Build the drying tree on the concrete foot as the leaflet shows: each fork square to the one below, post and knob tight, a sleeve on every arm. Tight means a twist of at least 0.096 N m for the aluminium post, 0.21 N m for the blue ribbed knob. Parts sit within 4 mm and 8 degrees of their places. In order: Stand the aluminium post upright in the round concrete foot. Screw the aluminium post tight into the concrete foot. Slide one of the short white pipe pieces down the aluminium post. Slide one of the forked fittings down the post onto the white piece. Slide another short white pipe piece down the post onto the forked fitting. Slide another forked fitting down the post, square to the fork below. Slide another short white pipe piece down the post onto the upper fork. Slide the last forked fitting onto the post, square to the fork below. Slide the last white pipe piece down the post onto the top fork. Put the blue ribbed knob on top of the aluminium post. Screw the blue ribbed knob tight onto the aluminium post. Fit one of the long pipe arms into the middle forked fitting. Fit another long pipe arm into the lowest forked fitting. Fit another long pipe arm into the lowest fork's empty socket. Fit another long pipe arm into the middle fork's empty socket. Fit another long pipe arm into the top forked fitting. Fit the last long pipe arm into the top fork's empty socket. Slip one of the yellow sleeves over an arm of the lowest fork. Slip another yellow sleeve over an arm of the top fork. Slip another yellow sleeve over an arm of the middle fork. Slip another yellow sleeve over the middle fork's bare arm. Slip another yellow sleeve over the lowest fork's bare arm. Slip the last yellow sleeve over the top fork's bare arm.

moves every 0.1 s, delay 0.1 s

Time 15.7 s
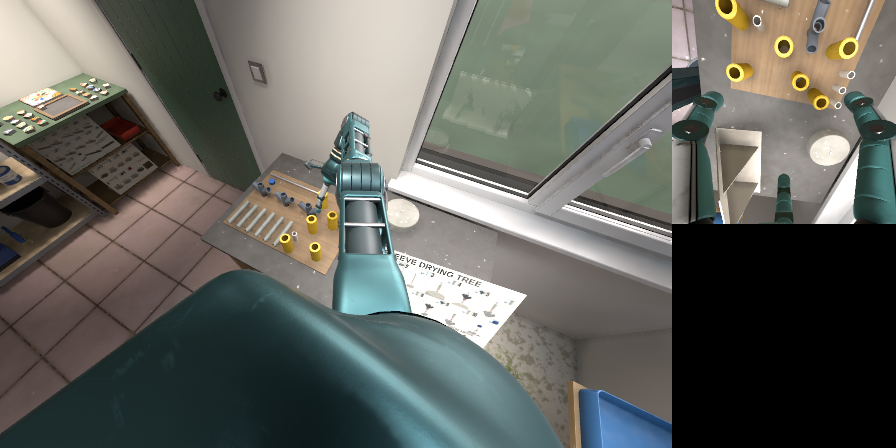C557 R501653375500600500572500570148t500416653i573542653m427542653e512583323 E546557

hold
B498500503
B494500512
B488500525
R497499499 B481499538
B476499549
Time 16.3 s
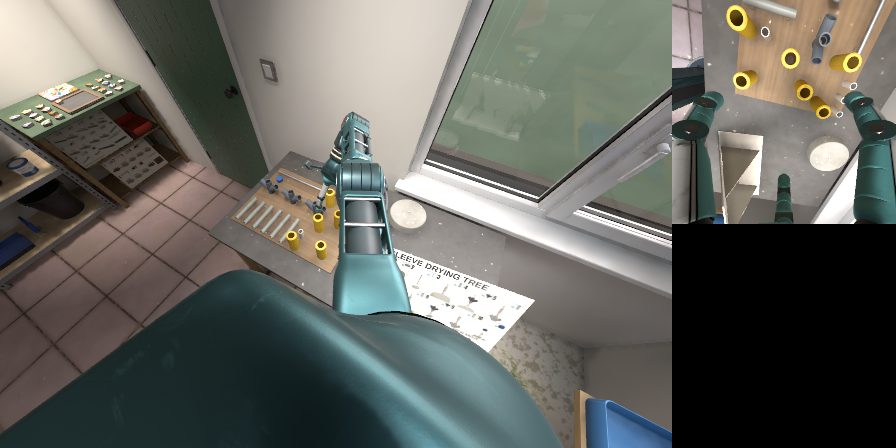C558 R501653375499600500572501570148t500416653i573542653m427542653e511583322 E546557

B471499557
R498499498 B468498563
R499499499 B464498571
B463497573
Re500495501 B462497575
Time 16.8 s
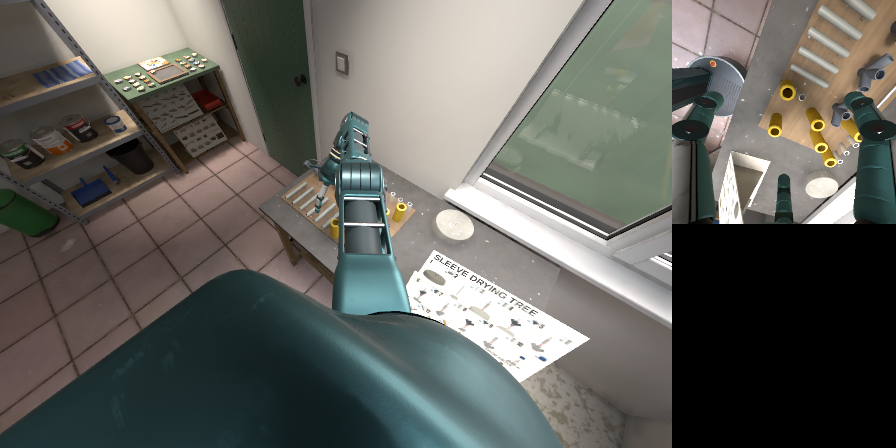C557 R500653375500600500572500570148t500416653i573542653m427542653e511583322 E546557

B462497574
B463498570
B466498567
B469498562
B473498553
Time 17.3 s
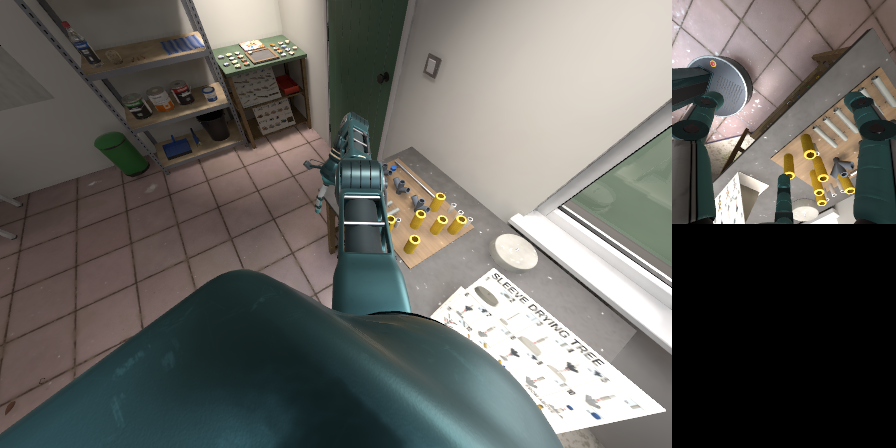C557 R501653375500600500572500570148t500416653i573542653m427542653e512582323 E546557

R503501500 B478499541
B484499530
B490499519
R503500501 B496499508
R504500501e501505500
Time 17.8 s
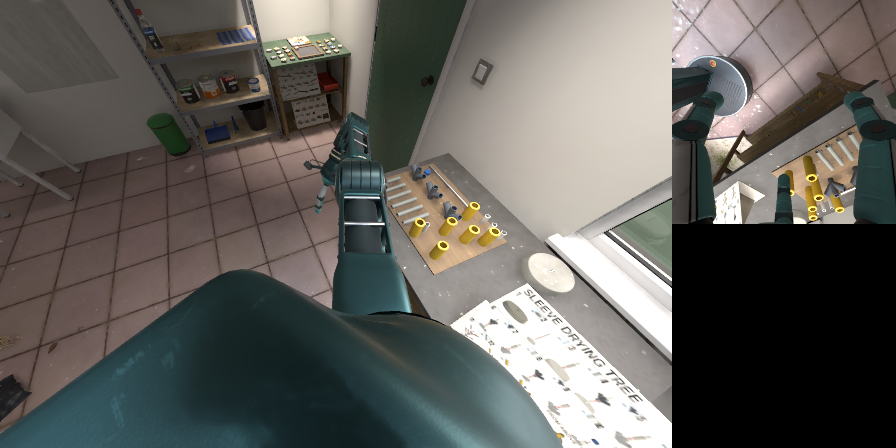C557 R501653375500600500572500570148t500416653i573542653m427542653e512582323 E546557

hold
hold
hold
hold
B502500502
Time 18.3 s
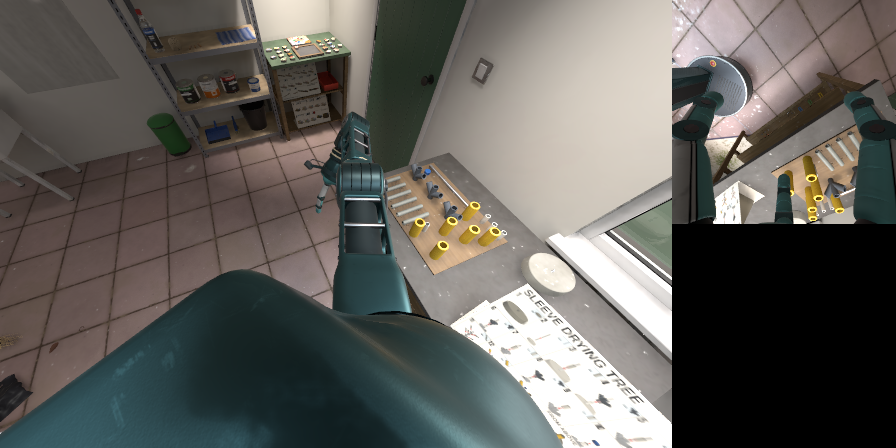C557 R501652375500600500572500570148t500416653i573542653m427542653e512583323 E546557

B507500509
B514500520
B522501532
R501501502 B529501543
R500501502 B536502551
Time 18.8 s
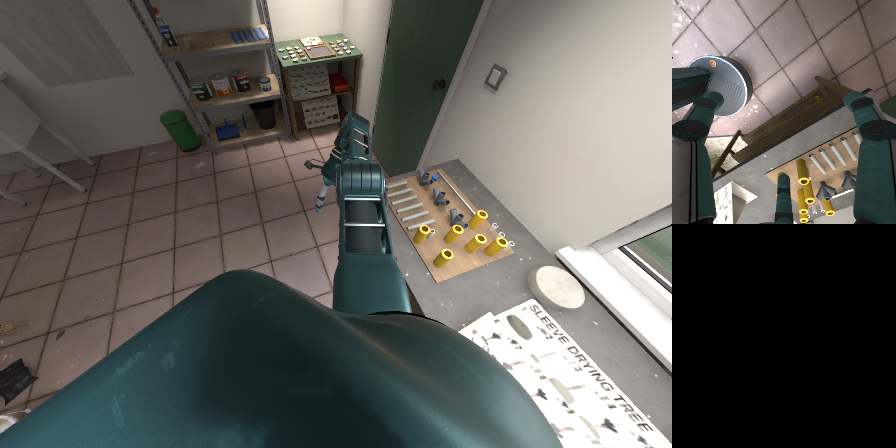C557 R501652375500600500572500570148t500416653i573542653m427542653e512584323 E546557

B541502559
R499501501 B547503566
B551504571
B554504575
B557505578
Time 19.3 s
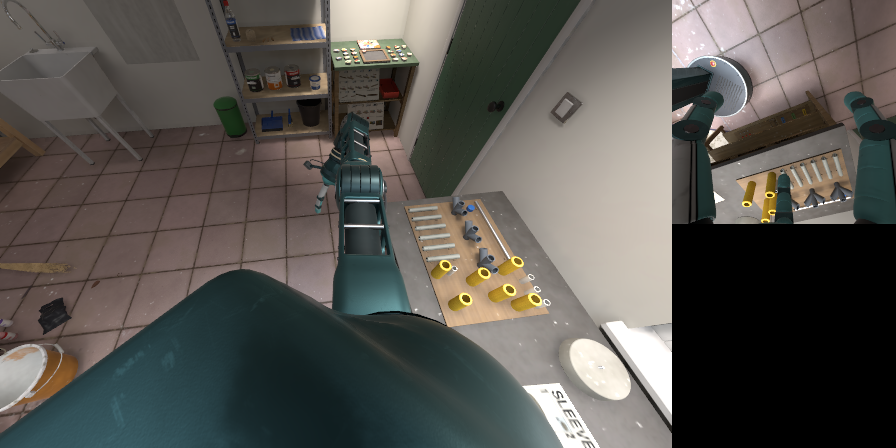C557 R501652375500600500572500570148t500416653i573542653m427542653e511584323 E546557

R499500501 B558505580
Re499494502 B558505578
B558505577
B556505575
B554505571
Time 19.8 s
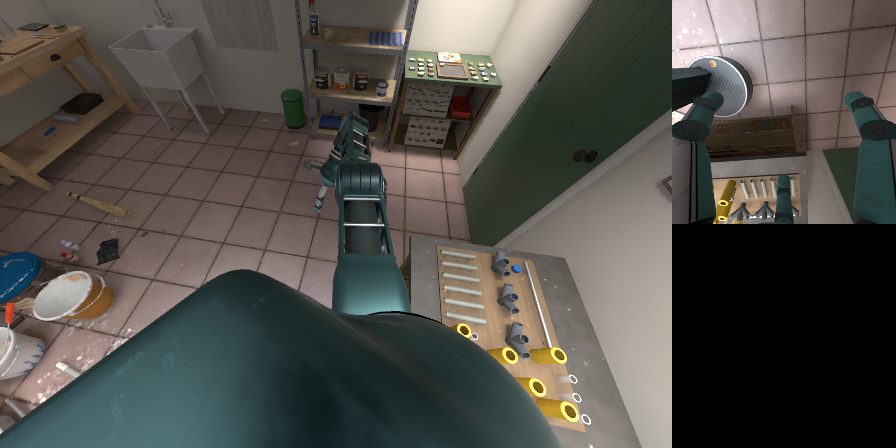C557 R500653375500600500572500570148t500416653i573542653m427542653e511583322 E546557

B550504565
R500500500 B545503557
B540503551
B534503545
R499499499 B527502535
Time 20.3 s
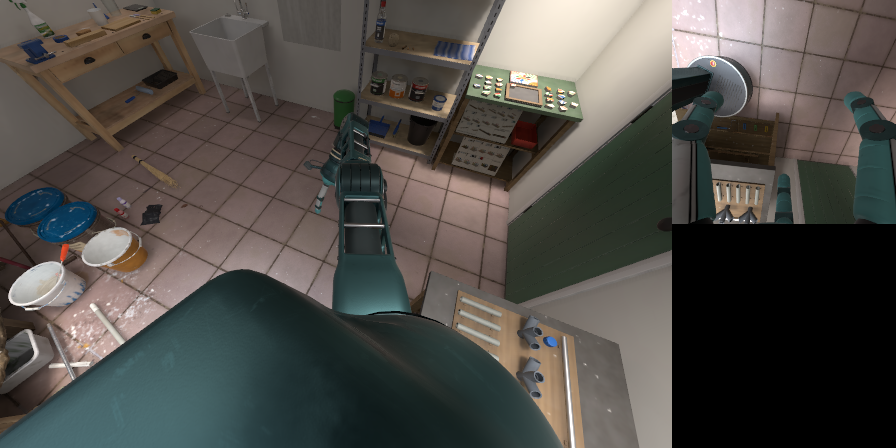C557 R500653375500600500572500570148t500416653i573542653m427542653e511583322 E546557

B520502524
B513501515
R501499498 B506501506
B501501498
B499501491
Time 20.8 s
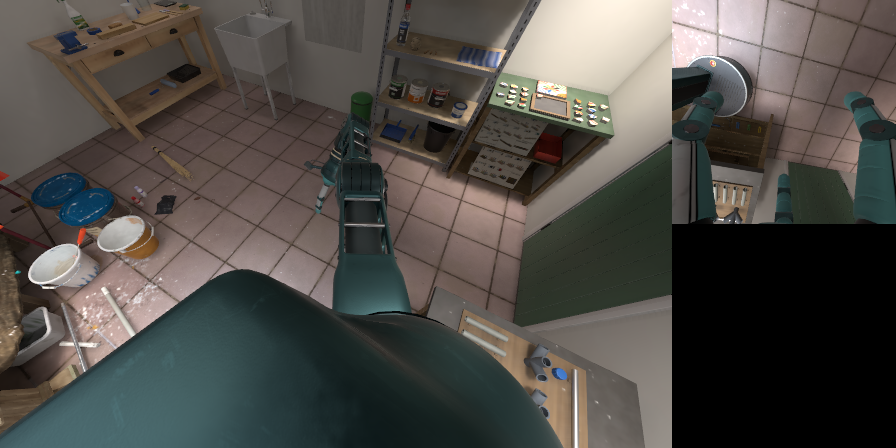C557 R501653375500600500572500570148t500416653i573542653m427542653e512583322 E546557

B500501483
B501501474
B501501465
R503500501 B501501456
B502501449
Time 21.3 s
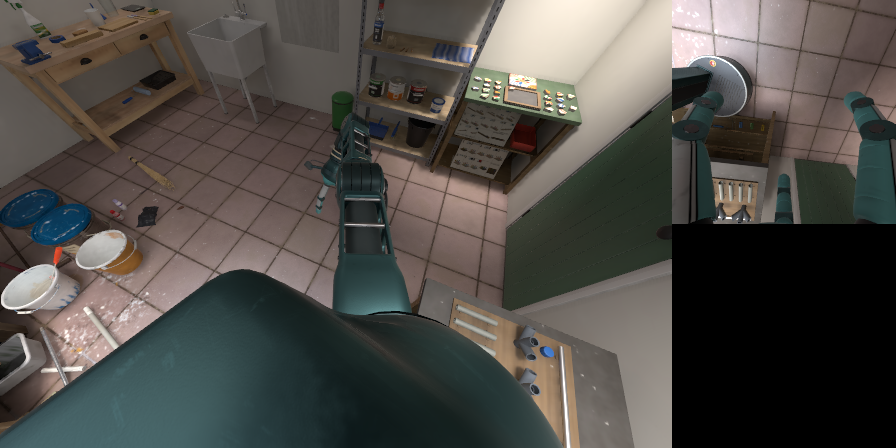C557 R501653375500600500572500570148t500416653i573542653m427542653e512583322 E546557

R501499499 B502501443
B502501437
B502501432
R501500500 B502501427
B502501423
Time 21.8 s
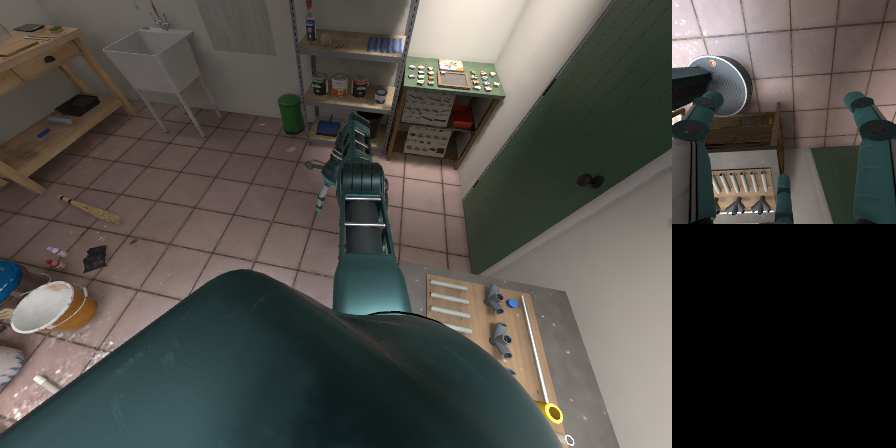C557 R502653375500600500572500570148t500416653i573542653m427542653e512583322 E546557

B503501421
B503501419
B503501418
B503501418
B504501418
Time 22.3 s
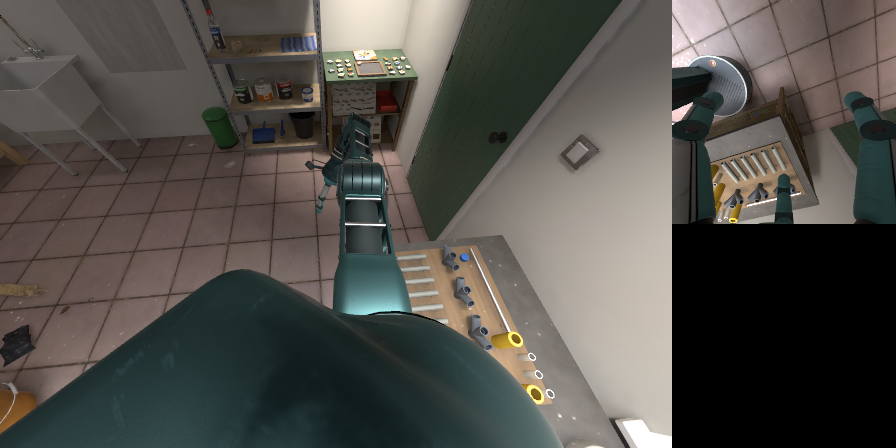C557 R502653375500600500572500570148t500416653i573542653m427542653e512583322 E546557

R500500500 B504501420
Re500502500 B503501424
B503502427
B503502433
B503502437
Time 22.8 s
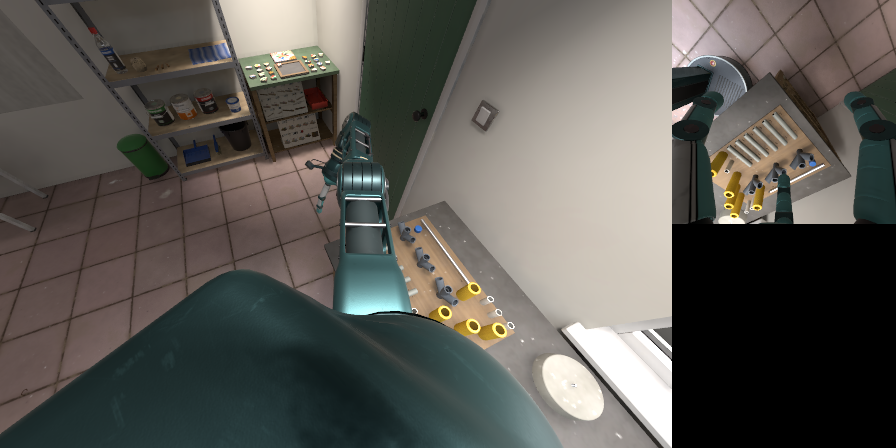C557 R502653375500600500572500570148t500416653i573542653m427542653e512583322 E546557

R499500500 B503502444
R499500500 B503502451
B502502458
R499500500 B502502466
B502502476
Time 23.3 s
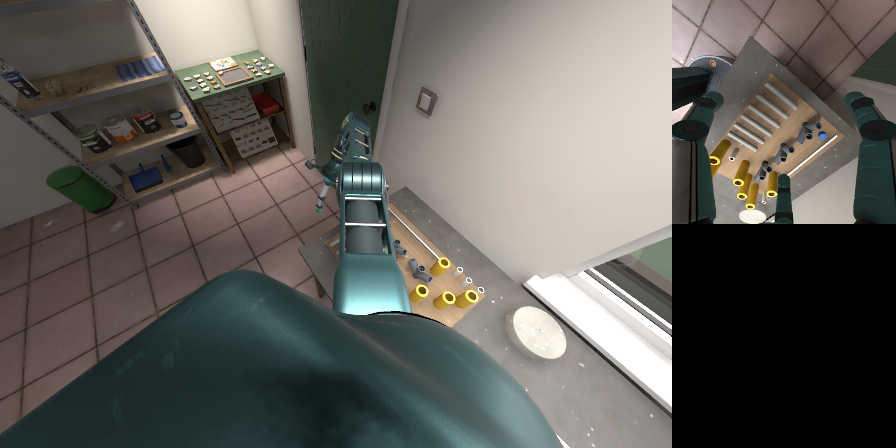C557 R501653375500600500572500570148t500416653i573542653m427542653e512583322 E546557

B502502484
R498500500 B502502492
hold
hold
hold
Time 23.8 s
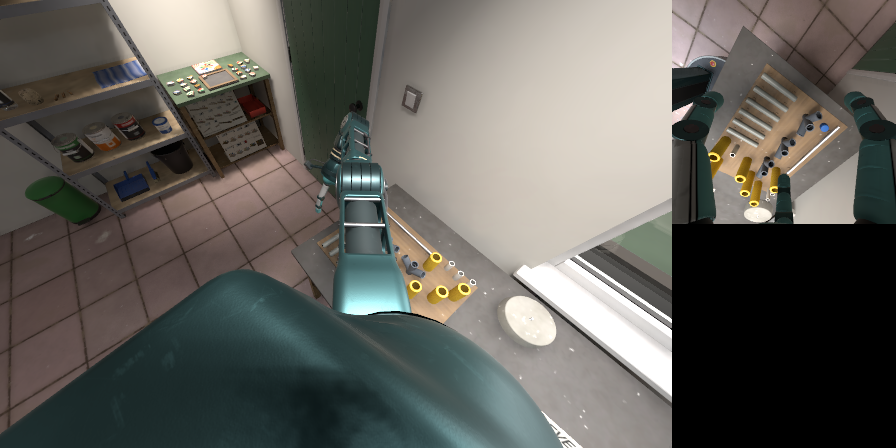C557 R501653375500600500572500570148t500416653i573542653m427542653e512583322 E546557

B500500500
E490496
E465487
E432474
E403464
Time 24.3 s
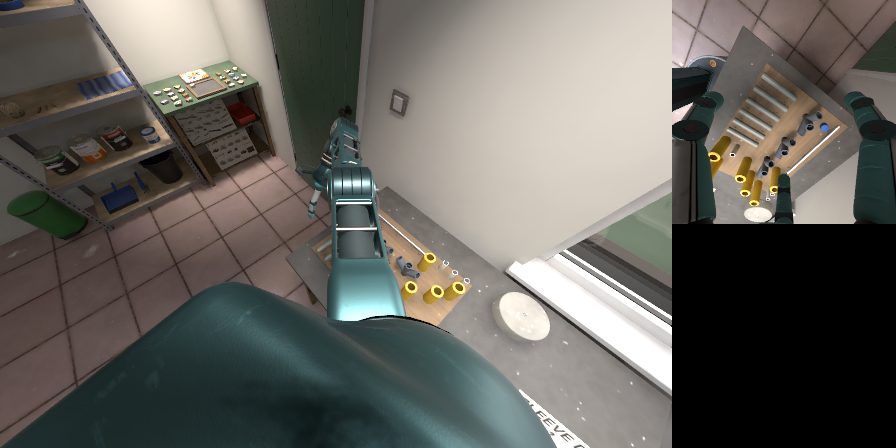C555 R483653373500600500563500578148t500416653i573542653m427542653e500584323 E539554

E389458
E393460
E417469
E451482
hold
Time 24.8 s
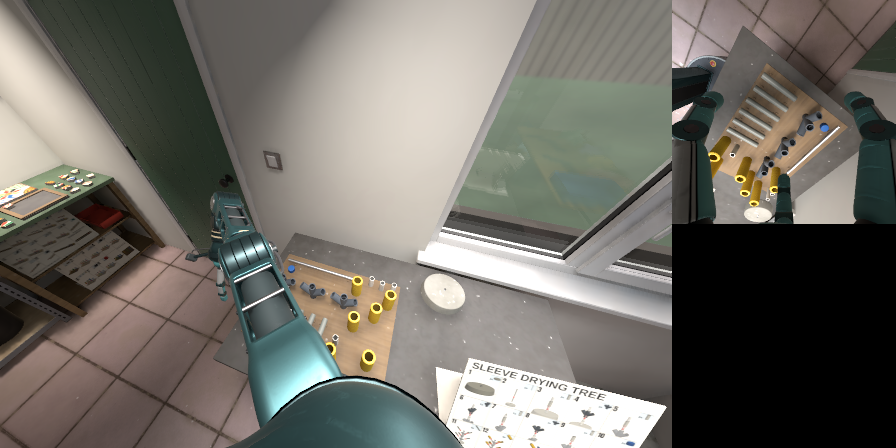C544 R416657345500600500517500599148t500416653i573542653m427542653e455588309 E510544

hold
hold
hold
hold
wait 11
R500500501501499501500
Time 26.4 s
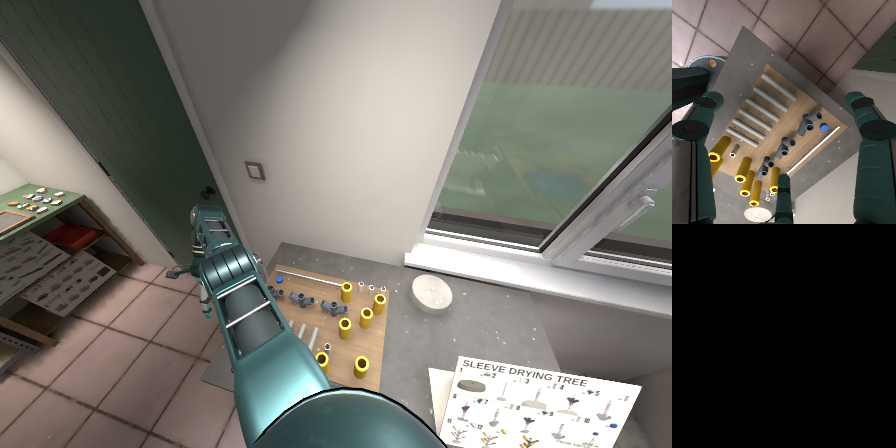C543 R413658342500600500514500599148t500416653i573542653m427542653e453588307 E508543

R500501504502498502500
R500502508503496503500
R499502513505494505500
R498502517507492507500
R499503519508490507500
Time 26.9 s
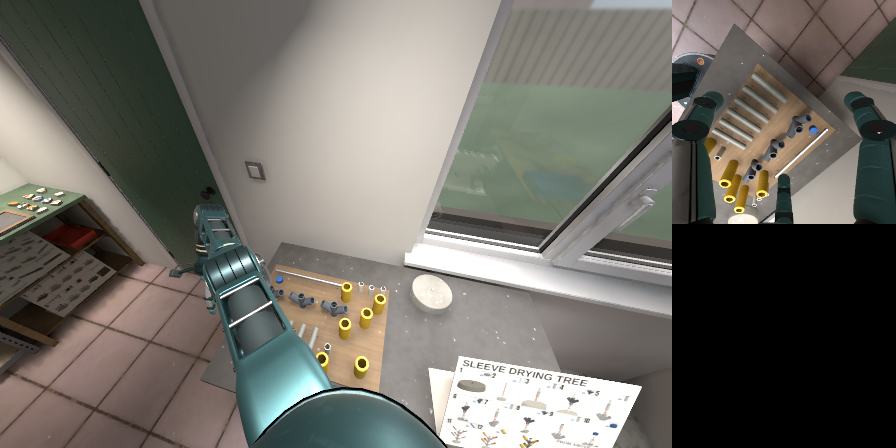C543 R412659348492599507505493600148t500416653i573542653m427542653e455590308 E508543

R498502522509488508500
R498501524511486509500
R500500526512484509500
R501500527513482509500
R502498528515479508500
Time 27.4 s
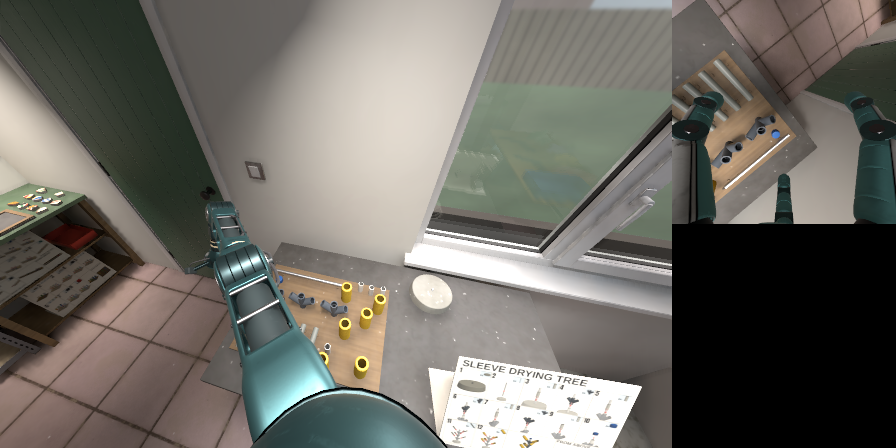C543 R411659362471593522480471594148t500416653i573542653m427542653e459590310 E508543

R504498527515477507500
R506498525515475506500
R508497524516474505500
R510497521516473503500
R513497519515472501500
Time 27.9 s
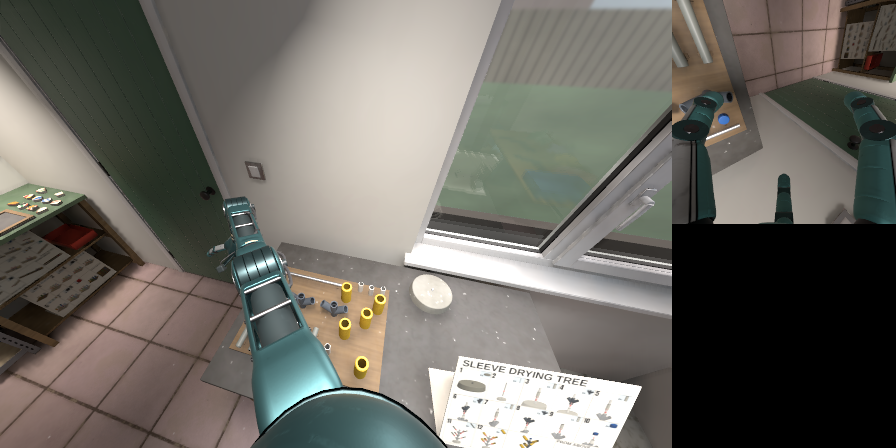C543 R414657376449581528445444562148t500416653i573542653m427542653e464595312 E508543

R516499516515470499500
R519500514514470496500
R522501512513470494500
R525501510512471493500
R528503507510472491500
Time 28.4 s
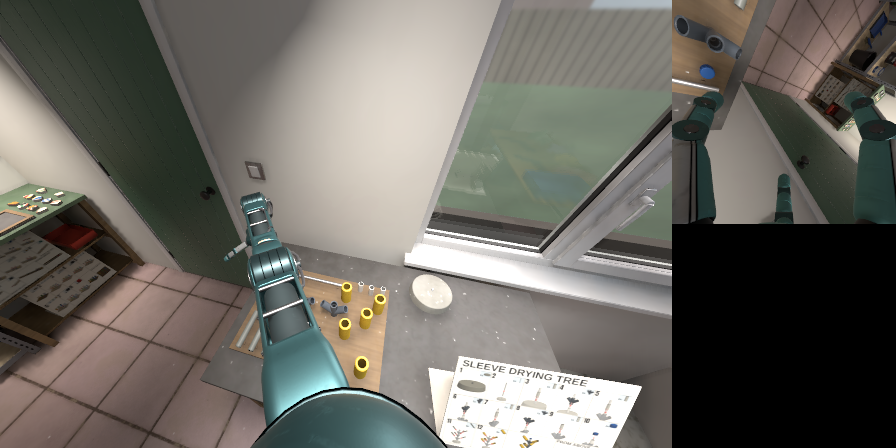C543 R425657383442580516420440508148t500416653i573542653m427542653e471597314 E508543

R530504507509473489500
R531504506508475489500
R531504505506477489500
R531504505505478488500
R530503504505481488500
